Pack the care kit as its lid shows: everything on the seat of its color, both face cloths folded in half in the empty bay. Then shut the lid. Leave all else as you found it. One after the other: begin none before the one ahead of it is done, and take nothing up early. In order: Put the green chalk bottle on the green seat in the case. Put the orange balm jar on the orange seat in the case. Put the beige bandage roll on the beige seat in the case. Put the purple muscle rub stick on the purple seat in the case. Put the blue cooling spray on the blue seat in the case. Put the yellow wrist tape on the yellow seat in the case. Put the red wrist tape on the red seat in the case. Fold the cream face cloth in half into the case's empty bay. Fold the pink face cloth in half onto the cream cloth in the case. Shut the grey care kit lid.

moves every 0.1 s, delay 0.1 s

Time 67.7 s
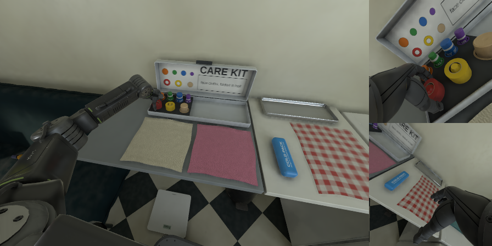C547 R626574272499600500527501596081t513490603i518589604m503590605r489590602l476588586e619562182 L463618397501600506483507402056t512495605i520427605m505427606r492466550l482467545e414579311 E516546

Rm501500500r500468497l501483506 Lr500500502l500500501
Ri502500500m502500500r501447475l505457499 Ll500500501
Rr502456458l506448476 Lr500500502l500500501
Rr501479463l504467460 Lr500500502l501500501
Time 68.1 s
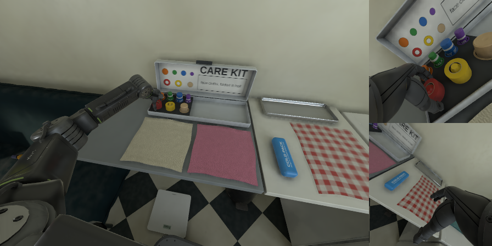C547 R626574272499600500527501596081t513490603i519589604m505590605r491543588l480554589e619562182 L463618397501600506483507402056t513495605i520427605m505427606r492466553l482467548e414579311 E516546

Rr500498480 Ll501500501
Rr500500492l500501485 Ll500500501
Rr501500496 Lr500500501l500500502
Rr501500498
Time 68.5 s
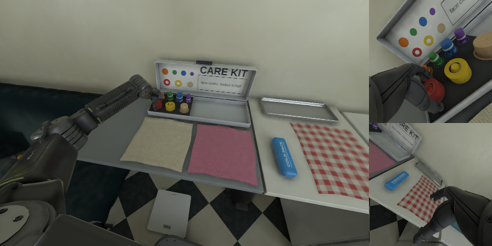C547 R626574272499600500527501596081t513489603i520589604m505590605r491534558l482533551e619562182 L463618397501600506483507402056t513495605i520427605m505426606r492466555l482467549e414579311 E516546

R499500499r500500498
R499502500501501502500r500500499e500504501
R499505501501502503500e500508501
R499508502502503505500e500511504
R498511504502504506500e500513504
